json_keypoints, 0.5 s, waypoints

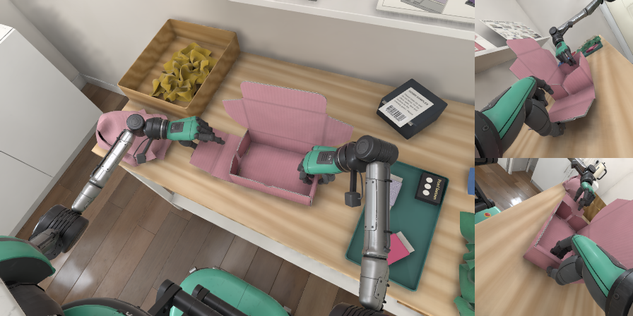R 559 -137 45, 1 0 -100, -11 99 0, 12, tips 15 34 123, 24 61 124, 5 60 123, -10 43 56, -22 42 51. L 540 181 48, 22 -53 -82, -31 76 -57, 46, tips 13 -5 122, 15 -89 125, 6 -43 74, -10 -40 66, -21 -39 60. Base. Camera 273 -211 776, 32 36 -88, 46 -87 -19
{"right": {"points": [558.0, -137.7, 164.7, 560.4, -153.2, 44.7, 556.8, -121.7, 44.7], "thumb": [14.9, 34.0, 123.2], "index": [24.2, 61.1, 124.3], "middle": [4.6, 60.4, 123.3], "ring": [-10.4, 43.2, 55.8], "little": [-21.9, 41.9, 50.5]}, "left": {"points": [513.8, 244.6, 146.4, 529.8, 206.3, 29.2, 550.4, 156.5, 66.6], "thumb": [13.2, -5.5, 122.4], "index": [14.6, -89.0, 124.5], "middle": [6.5, -43.2, 74.1], "ring": [-10.2, -40.2, 66.1], "little": [-21.0, -39.2, 59.8]}, "base": [0.0, 0.0, 0.000]}

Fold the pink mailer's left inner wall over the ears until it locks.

{"right": {"points": [558.0, -137.6, 167.3, 561.4, -160.8, 47.3, 556.1, -113.7, 47.4], "thumb": [15.3, 22.5, 124.2], "index": [24.2, 67.1, 125.2], "middle": [6.1, 67.7, 125.0], "ring": [-10.4, 40.8, 63.3], "little": [-21.4, 40.3, 55.2]}, "left": {"points": [513.9, 244.2, 146.2, 529.8, 206.1, 28.8, 550.6, 155.9, 66.5], "thumb": [13.1, -4.8, 123.5], "middle": [6.5, -43.2, 74.2], "ring": [-10.3, -40.1, 66.1], "little": [-21.4, -39.3, 59.0]}, "base": [-0.1, 0.1, 0.001]}
